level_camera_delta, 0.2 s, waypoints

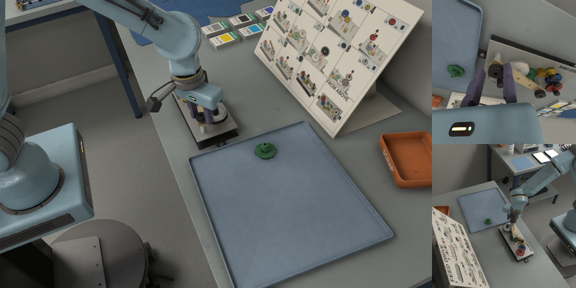R -108 503 570, 1 100 0, -80 1 61, 34. Base. Camera 589, -9 73 68, 99 12 0

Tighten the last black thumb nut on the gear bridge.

R498500494500446500500 B500500500
